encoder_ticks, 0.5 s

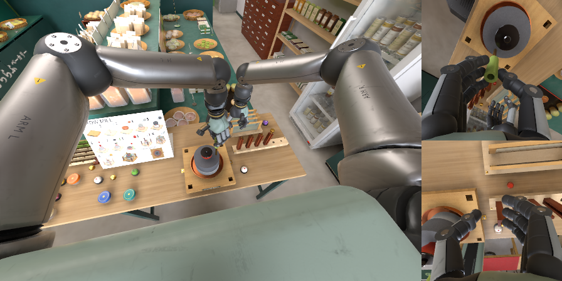R joints 98 31 -124 80 -62 11 -130, 599 -252 190, 0 -1 -100, 0 -100 1, 34, tips 0 -27 145, 23 25 146, 0 25 146, -23 25 146. L joints 102 -6 -108 83 -70 19 30, 464 -110 282, -9 -4 -100, 86 49 -10, 17, tips 0 18 145, 23 -13 146, 0 -17 147, -23 -11 146. Torso joints 929. Base. Camera 127 -15 803, 54 -11 -84, -19 -98 0
3158,2399,640,2960,1346,2171,571,34,0,-27,145,23,25,146,0,25,146,-23,25,146,3208,1982,824,2997,1248,2263,2388,17,0,18,145,23,-13,146,0,-17,147,-23,-11,146,929,0,0,2048

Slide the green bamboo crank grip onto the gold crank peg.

3158,2399,639,2960,1346,2171,571,35,0,-27,145,23,25,146,0,25,146,-23,25,146,3197,1979,817,2993,1255,2253,2387,2,0,14,143,23,-13,146,0,-9,144,-23,-11,146,929,0,0,2048
